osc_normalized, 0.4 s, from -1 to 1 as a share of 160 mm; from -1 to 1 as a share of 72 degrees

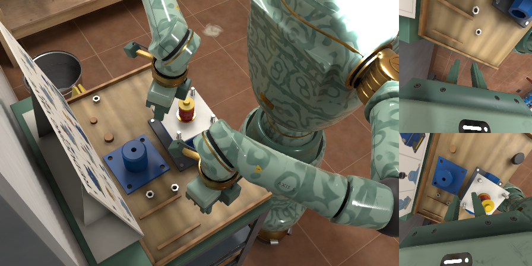R 499 -1 180, 9 -12 -99, -76 -65 1, 28. L 517 227 146, 0 1 -100, -98 -19 0, 27. Base. Camera 742 456 898, -33 -42 -84, -83 55 4

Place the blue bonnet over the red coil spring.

[0.416, 0.000, -0.245, 0.071, 0.062, -0.001, -0.25, 0.000, 0.000, 0.000, 0.000, 0.000, 0.000, 0.51, 0.000, 0.000, 0.000]
